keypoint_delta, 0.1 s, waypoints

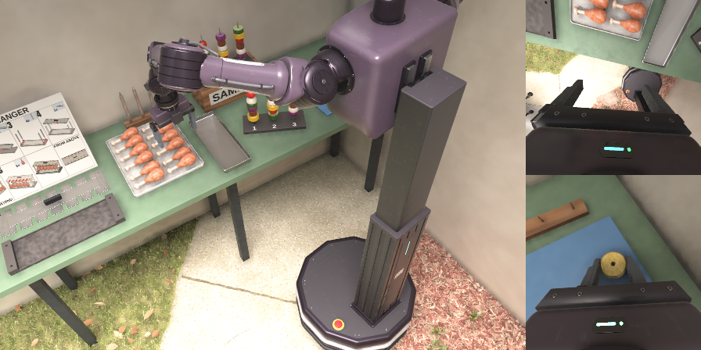R 409 1218 1655, -12 71 70, 99 1 17, 45. L -330 952 1001, 0 100 0, 78 0 63, 110. Base. Camera 1245, -5 76 65, 100 7 0

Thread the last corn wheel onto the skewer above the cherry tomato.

R490467489511498503491497500 L500500500500500500500500500 B500500500
